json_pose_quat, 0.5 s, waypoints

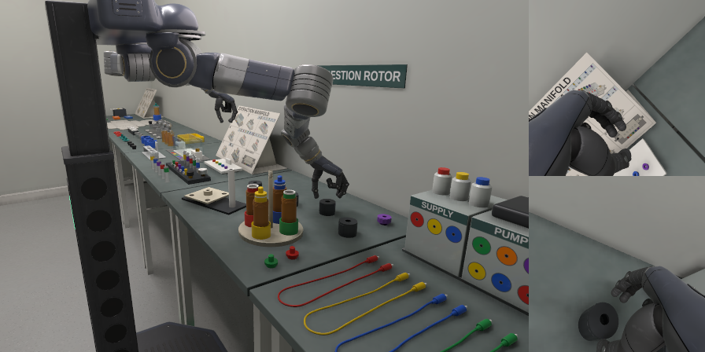R 556 -181 848, 0 -1 -100, 93 -38 1, 60, tips 15 10 124, 24 84 126, 7 84 125, -10 40 66, -21 40 59. L 452 379 1032, 0 0 -100, -99 15 0, 23, tips 15 -28 124, 24 -66 125, 6 -66 125, -10 -40 66, -22 -39 60. Base. Camera -173 -1045 1245, 47 83 -29, 87 -50 -1
{"right": {"position": [0.556, -0.181, 0.848], "rotation": [0.003, 0.830, 0.558, 0.000], "gripper": 0.060, "thumb": [0.015, 0.010, 0.124], "index": [0.024, 0.084, 0.126], "middle": [0.007, 0.084, 0.125], "ring": [-0.010, 0.040, 0.066], "little": [-0.021, 0.040, 0.059]}, "left": {"position": [0.452, 0.379, 1.032], "rotation": [0.000, -0.650, 0.760, -0.001], "gripper": 0.023, "thumb": [0.015, -0.028, 0.124], "index": [0.024, -0.066, 0.125], "middle": [0.006, -0.066, 0.125], "ring": [-0.010, -0.040, 0.066], "little": [-0.022, -0.039, 0.060]}, "base": [0.000, 0.000, 0.000]}

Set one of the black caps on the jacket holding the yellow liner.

{"right": {"position": [0.557, -0.181, 0.822], "rotation": [0.000, 0.832, 0.554, 0.002], "gripper": 0.041, "thumb": [0.015, 0.022, 0.124], "index": [0.024, 0.072, 0.126], "middle": [0.007, 0.072, 0.125]}, "left": {"position": [0.453, 0.379, 1.032], "index": [0.024, -0.065, 0.125], "little": [-0.021, -0.039, 0.060]}}
